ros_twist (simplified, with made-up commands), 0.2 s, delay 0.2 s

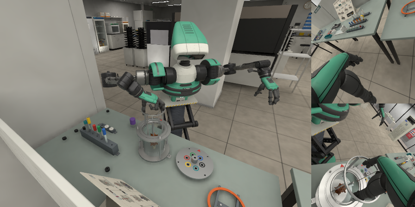R 352 -297 290, -1 6 -100, 2 100 6, 84, tips 14 5 126, 24 104 125, 6 104 125, -10 40 66, -22 39 60. L 340 440 263, 0 0 -100, -100 0 0, 96, tips 15 12 123, 21 -106 124, 4 -106 125, -13 -107 122, -28 -104 102. Base. Camera 963 -412 703, -84 19 -51, 22 97 -1

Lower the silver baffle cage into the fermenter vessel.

right_twist: {linear: {x: -0.004, y: -0.002, z: -0.102}, angular: {x: 0.00, y: 0.00, z: 0.00}}
right_gripper: {position: 0.096}
right_thumb: {thumb_x: 0.014, thumb_y: 0.001, thumb_z: -0.002}
right_index: {index_x: 0.000, index_y: 0.000, index_z: 0.000}
right_middle: {middle_x: 0.000, middle_y: 0.000, middle_z: 0.000}
right_ring: {ring_x: 0.000, ring_y: 0.000, ring_z: 0.000}
right_little: {little_x: 0.000, little_y: 0.000, little_z: 0.000}
left_twist: {linear: {x: 0.000, y: 0.000, z: 0.000}, angular: {x: 0.00, y: 0.00, z: 0.00}}
left_gripper: {position: 0.096}
left_thumb: {thumb_x: 0.000, thumb_y: 0.000, thumb_z: 0.000}
left_index: {index_x: 0.000, index_y: 0.000, index_z: 0.000}
left_middle: {middle_x: 0.000, middle_y: 0.000, middle_z: 0.000}
left_ring: {ring_x: 0.000, ring_y: 0.000, ring_z: 0.000}
left_little: {little_x: 0.000, little_y: 0.000, little_z: 0.000}
cmd_vel: {linear: {x: 0.000, y: 0.000}, angular: {z: 0.00}}
